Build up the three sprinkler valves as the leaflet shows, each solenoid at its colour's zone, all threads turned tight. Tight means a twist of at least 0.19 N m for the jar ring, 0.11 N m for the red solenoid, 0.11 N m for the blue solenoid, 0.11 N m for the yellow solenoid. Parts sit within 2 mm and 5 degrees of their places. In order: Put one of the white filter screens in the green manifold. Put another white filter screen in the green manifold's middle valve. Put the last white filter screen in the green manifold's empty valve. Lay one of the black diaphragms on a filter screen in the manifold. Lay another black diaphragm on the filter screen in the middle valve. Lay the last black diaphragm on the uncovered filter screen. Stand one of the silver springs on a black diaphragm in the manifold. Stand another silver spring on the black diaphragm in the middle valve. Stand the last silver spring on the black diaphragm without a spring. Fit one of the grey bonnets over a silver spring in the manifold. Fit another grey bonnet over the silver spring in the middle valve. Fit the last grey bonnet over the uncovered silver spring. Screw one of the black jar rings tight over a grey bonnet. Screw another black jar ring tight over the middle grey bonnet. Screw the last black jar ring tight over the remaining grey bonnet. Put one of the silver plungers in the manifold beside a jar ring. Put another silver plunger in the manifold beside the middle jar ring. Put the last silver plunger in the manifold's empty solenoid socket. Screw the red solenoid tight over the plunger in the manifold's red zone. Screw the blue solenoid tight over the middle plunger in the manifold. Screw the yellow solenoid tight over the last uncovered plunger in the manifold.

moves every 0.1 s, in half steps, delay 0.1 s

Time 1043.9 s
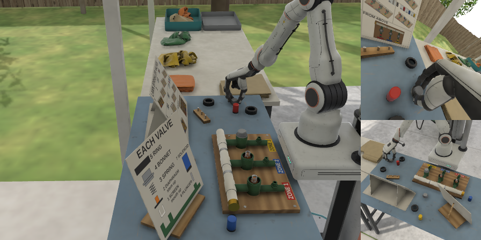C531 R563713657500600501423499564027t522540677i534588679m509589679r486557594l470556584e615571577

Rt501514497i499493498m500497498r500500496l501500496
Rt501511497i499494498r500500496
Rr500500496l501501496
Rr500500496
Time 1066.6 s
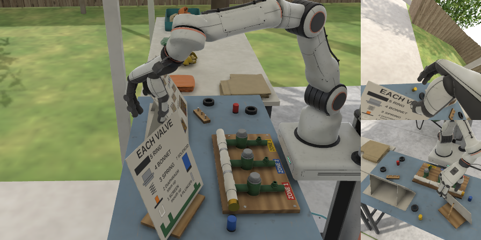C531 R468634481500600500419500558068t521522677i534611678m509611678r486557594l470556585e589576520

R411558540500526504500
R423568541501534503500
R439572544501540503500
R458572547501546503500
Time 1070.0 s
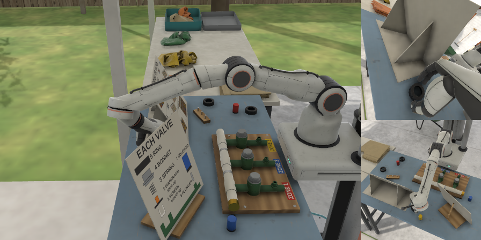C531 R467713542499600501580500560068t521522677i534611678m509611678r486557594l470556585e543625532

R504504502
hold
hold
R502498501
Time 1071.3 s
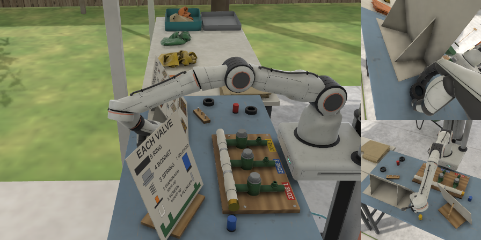C531 R467715542499600501580500560055t521527677i534603679m509603678r486557594l470556585e543626532

Rt501515498i499492499m500495499l501500496
Rt501513498m500495499r500500496l501501496
Rt501513497i499491498m500494498r500500496l501501496
Rt501513498r500500496
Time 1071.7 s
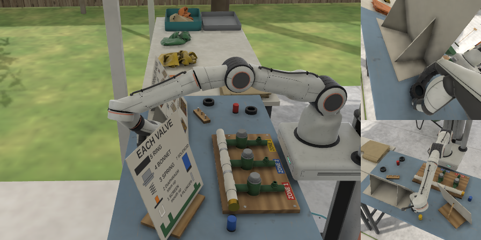C531 R467715542499600501580500560052t521530677i534602679m509603678r486557590l470556581e543626532

Rr500501496l500501497
Rr499501496l500501497
hold
Rm500495499r499501496l500501497
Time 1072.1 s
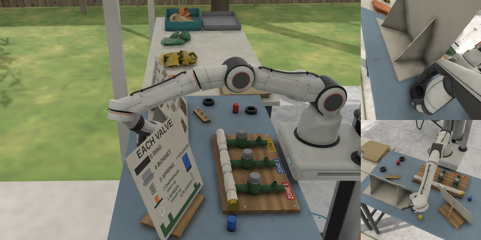C531 R467715542499600501580500560052t521529677i534601678m509602677r486558584l470557576e543626532

hold
hold
Rt502514498r500502498l500501498
hold
hold
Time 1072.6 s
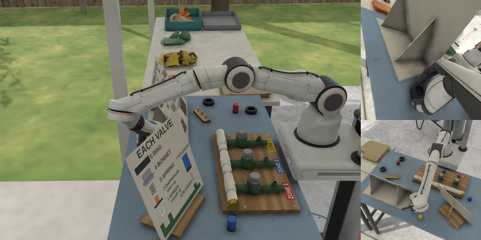C531 R467715542499600501580500560051t521529677i534601678m509602678r486560580l469559573e543626532

R504482502
R503466499500498500500
R498454495500490500500
R494450489500480500500
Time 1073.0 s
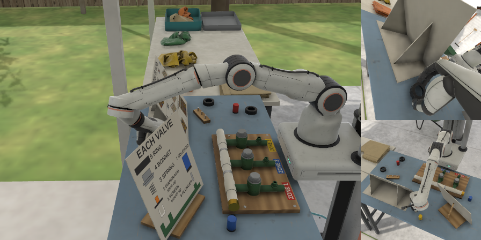C531 R467710542499600501579500561051t521529677i534601678m509602678r486560579l469559572e544624532

R488442483500466500500
R484438477500456500500
R481438474500448500500
R480438473502442501500
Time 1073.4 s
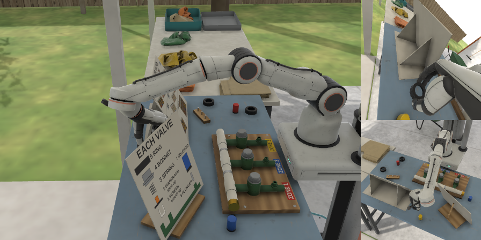C531 R463698537499600500559500581051t521529677i534601678m509602678r486560579l469559572e547616528

R480440473502440501500
R479442475500440500500
R480446477499440502500
R480448477499438502500
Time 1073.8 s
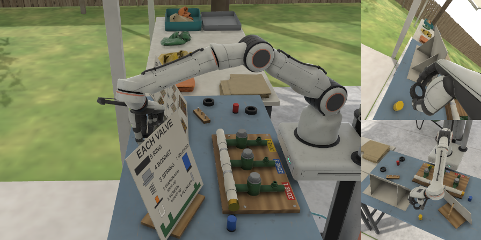C531 R458686531500600500517500598051t521529677i534601678m509602678r486560579l469559572e555604524

R482448483501438503500
R482448487501438503500
R486450493499436502500
R487452500496434503500
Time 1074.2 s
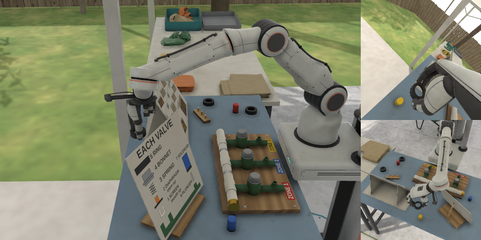C531 R454675527500600501470499595051t521529677i534601678m509602678r486560579l469559572e565592525

R491456514496434503500
R496458527498434504500
R505466540498436504500
R516472550496440503500
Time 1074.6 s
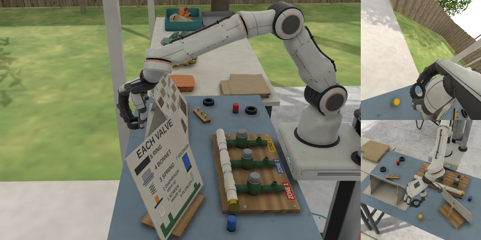C531 R452666530500600501428499569051t521529677i534601678m509602678r486560579l469559572e576580531

R528476549496446503500
R537478539498452504500
R550480521499454502500
R562480505497456501500
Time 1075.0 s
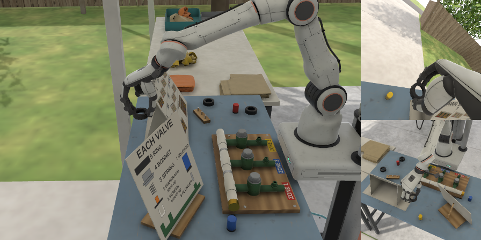C531 R458662539499600501406499535051t521529677i534601678m509602678r486560579l469559572e589572540

R576480498497460501500
R587482503498464499500
R594488520498468499500
R594494535496474498500
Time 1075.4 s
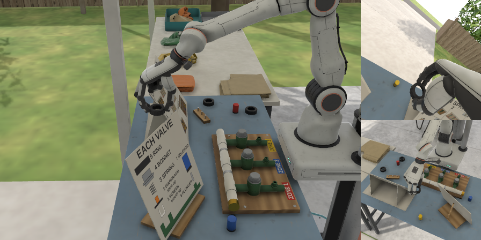C531 R475658539498600501400498505051t521529677i534601678m509602678r486560579l469559572e606566543

R586498543497482496500
R571500542497488496500
R551500533497492496500
R534500522497494496500
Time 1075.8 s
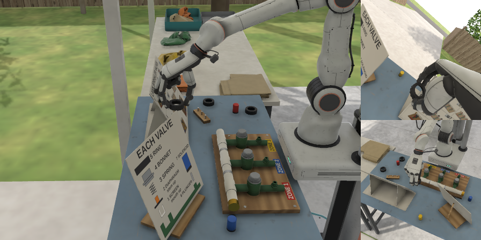C531 R491658547497600501400498492051t521529677i534601678m509602678r486560579l469559572e622564544

R516502512
R506502505
hold
R502498501501500498500
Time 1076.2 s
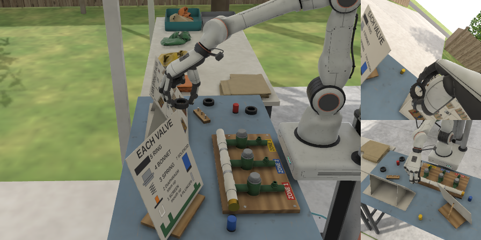C531 R495659549499600500401499490051t521529677i534601678m509602678r486560579l469559572e625563543

hold
Rt503514498r500501500
hold
B494501500
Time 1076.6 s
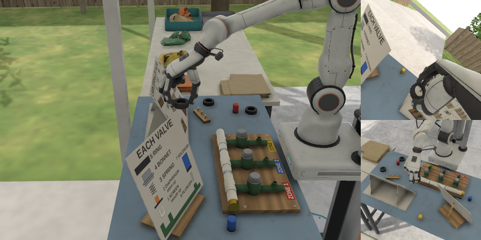C531 R495659549499600500401499490051t521529677i534601678m509602678r486561579l469559572e625563544

B484502500
B472504500
B463505501
R503498499 B453507501
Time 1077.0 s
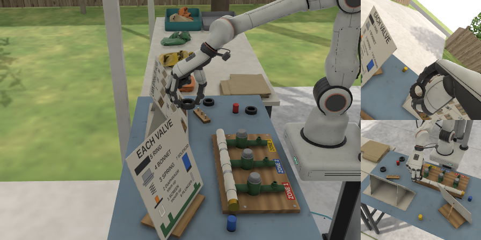C531 R501659548500600500401500490051t522529677i534601678m509602678r486561580l469559572e631563542

B446508500
B440509500
B437509500
B434510500
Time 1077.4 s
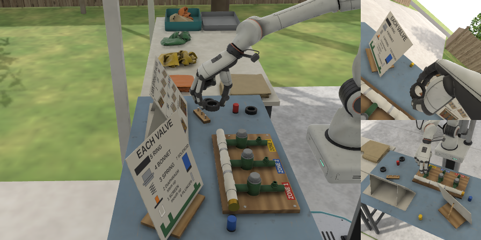C531 R527659543500600500401500490051t522529677i534601678m509602678r486561580l469559572e653563539

B434510500
B436509500
B441508500
Rt501514497 B448507501
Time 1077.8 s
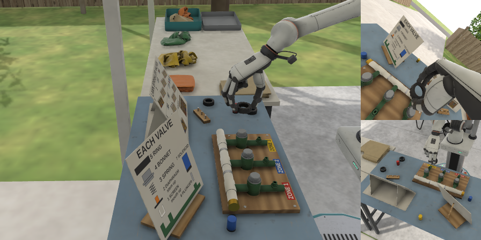C531 R555658539499600500401499490051t522529677i534601678m509602678r486561580l469559572e682563534

B456506501
B464506500
B474504500
B486502500
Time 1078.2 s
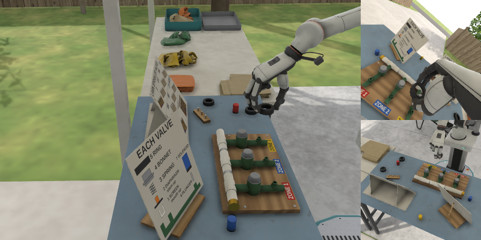C531 R573658535499600500401499490051t521529676i534601678m509602678r486561580l469559572e702563530

hold
hold
hold
hold
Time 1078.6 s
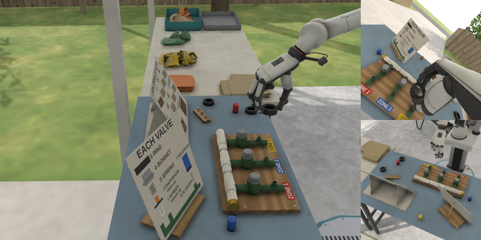C531 R575659535499600500401499490051t521529676i534601678m509602678r486561580l469559572e705563530

hold
R502502501
R502516501e500516500
R502532501e500534500
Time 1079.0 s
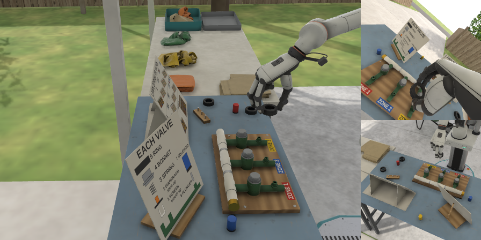C531 R575659535499600500401499490051t521529676i534601678m509602678r486561580l469559572e705563530

R502540501e500544500
R500534500e502540501
R502524501e502530501
hold
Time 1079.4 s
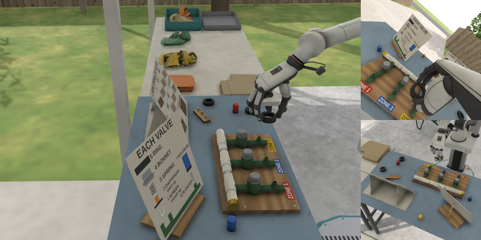C531 R575667535499600500401499490051t521529676i534601678m509602678r486561580l469559572e705571530

R502500501
hold
hold
Rt500514498i500492499
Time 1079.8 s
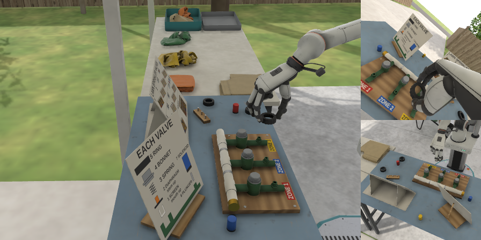C531 R575668535499600500401499490051t521529676i534601678m509602678r486561580l469559572e705573530

R498502504
R489510515
R475518530
R456522550
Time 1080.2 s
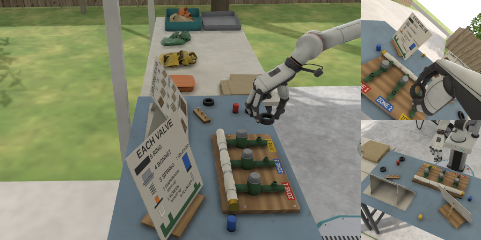C531 R573670537499600500401499490051t520529676i535601678m509602678r486561580l469559572e703573530

R445522565
R443522568
R449524562
R463538547t503514498
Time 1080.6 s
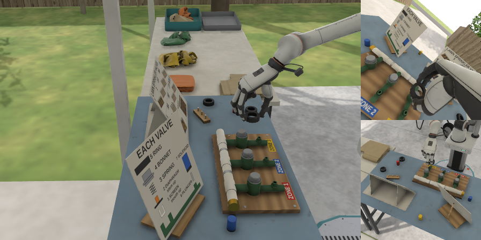C531 R561675551500600500401500489051t520529676i535601678m509602678r486561580l469559572e689575534

R477550531
R488556516
R497554507
R502540501
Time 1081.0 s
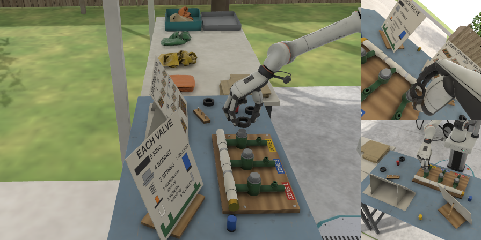C531 R556686557500600500401500489051t521529676i535601678m509602678r486561580l469559572e679578538

R504524500
R503508499
R503502499
hold
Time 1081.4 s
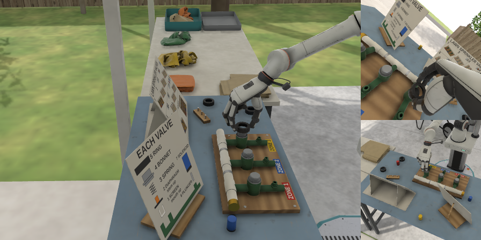C531 R556691557500600500401500490051t521529677i535601678m509602678r486561580l469559572e677579539

hold
R502506501
R502512501
R504516502
R503514499
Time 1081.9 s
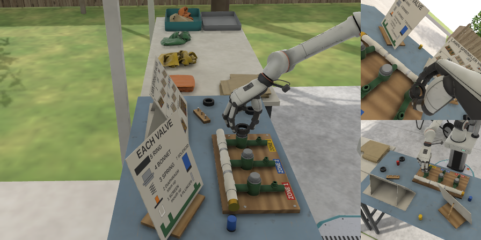C531 R556693557500600500401500490051t521529677i535601678m509602678r486561580l469559572e676579539

R503510499
R503508499
R502508501
R502508501
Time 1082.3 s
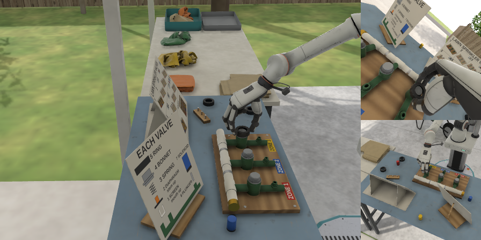C531 R556696557500600500401500490051t521529677i535601678m509602678r486561580l469559572e675580540

R502510501
R502510501
hold
R503500499
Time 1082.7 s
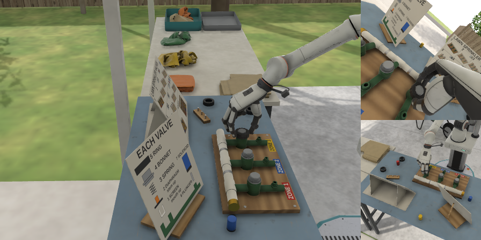C531 R556698557500600500401500490051t521530677i535601679m509602678r486561580l469559572e674580540

hold
hold
R502500501500508500500
R502498501500516500500
R502498501502522501500
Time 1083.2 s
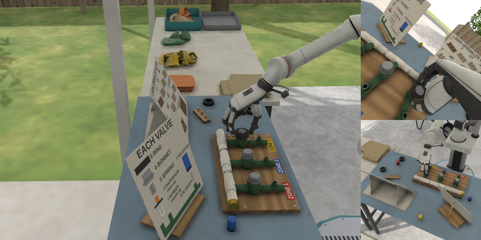C531 R556698557500600500400500494051t521530677i535601679m509602678r486561580l469559572e674580540

R502500501502528501500
R503500499502528501500
R502500501500526500500
R502500501500526500500
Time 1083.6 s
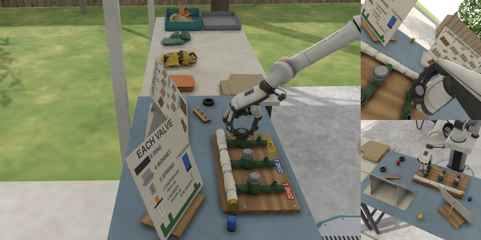C531 R556698556499600500401499513051t521530677i535601679m509603678r486561580l469559572e675579537

R503498499502526501500
R503500499502526501500
R502500501500528500500
R502500501500532500500
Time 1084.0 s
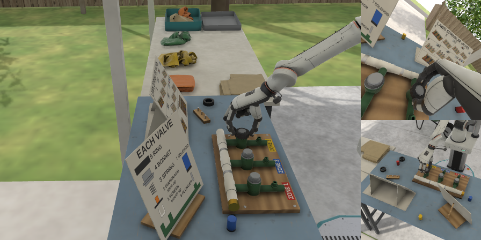C531 R556698556498600500405499532051t521530676i535601679m509603678r486561580l469559572e676579536

R502500501501536498500t503513498i498491498
R503500499503544499500
R503500499503556499500
R502498501502568501500
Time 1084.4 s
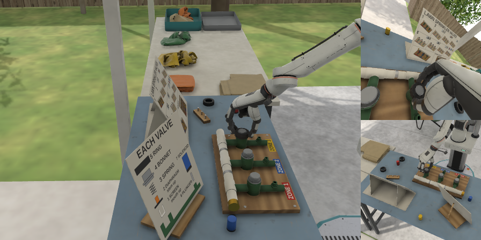C531 R556698556499600500419499559051t522530677i535602678m509603678r486561580l469559572e675579533

R500500500501578498500
R500500500501584498500
R501500498503574499500
R501500498503552499500
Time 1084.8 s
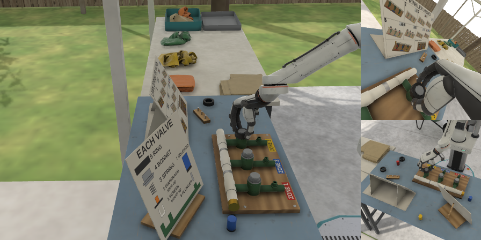C531 R556698556498600500465499594051t522529677i534601678m509602678r486561580l469559572e666584529

R503498499501528498500
hold
R502500501499502497500
hold
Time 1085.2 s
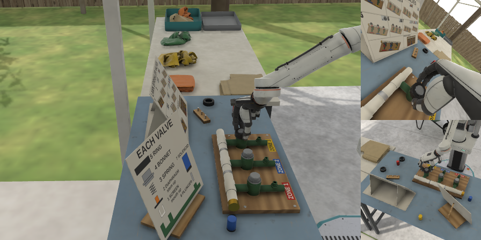C531 R556698556498600501482499598051t522529677i534601678m509602678r486561580l469559572e660587528

R503498499
Rt502512498i498492498m500496499
R494496504505500503500t501505499i499496499m500498499
R483494512512500503500t500499500i501500500m500501500
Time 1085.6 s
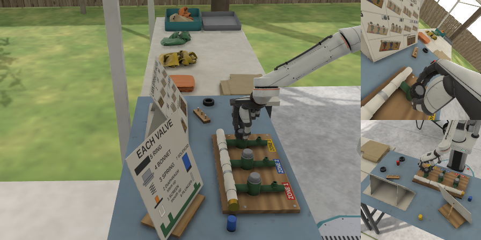C531 R556698556499600501483499598051t522529677i534601678m509602678r486561580l469559572e659587528

R469492519510500502500i501502500
R462498524506500501500t501502500i501505501m500503501
R465500532t501503499i500504500m500503500
R475500539t500505499
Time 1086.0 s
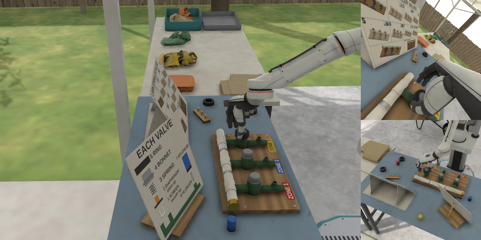C531 R549697560498600507483493598061t522521677i535603678m509604678r486561580l469559572e655590527

R489500548t498507499
R500500551
R517498548t494508499
R531498541t493506500
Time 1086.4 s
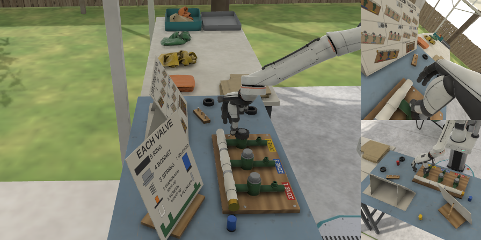C531 R546697569498600507483493598059t527525677i535605678m509605678r486561580l469559572e652593531

R543498531t490503500
R550500517t491497500
R551500500t493494500
R549502485t495492500
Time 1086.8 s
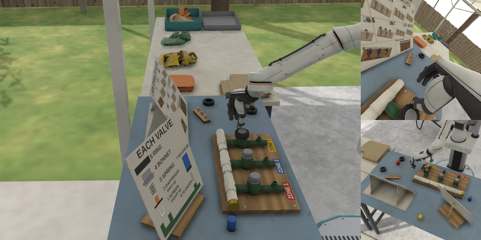C531 R554697575497600507483493598050t520534676i535605678m509605678r486561580l469559572e657589533

R540500472t497490501
R529500463t500490501
R514500456t503491501
R502502453t505492501
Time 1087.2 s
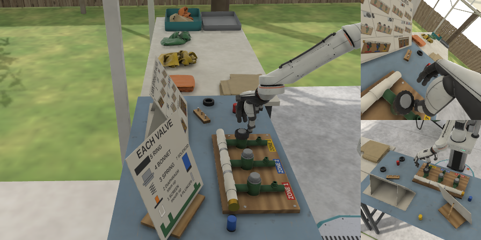C531 R562697569497600507483492598056t515528676i535605678m509605678r486561580l469559572e663585531

R487500456t507494501
R475500464t508497501
R464498474t508500501
R458500485t507503501r501500500l499500500
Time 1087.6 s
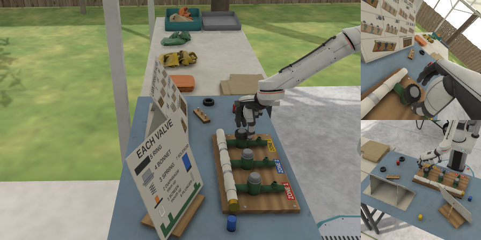C531 R558698560498600507482492598065t519519677i535605678m509605678r486561580l469559572e662586528

R458500500t506506500
R460498514t504507500
R465498528t501508499r499500500l501500500
R474498536t500509499
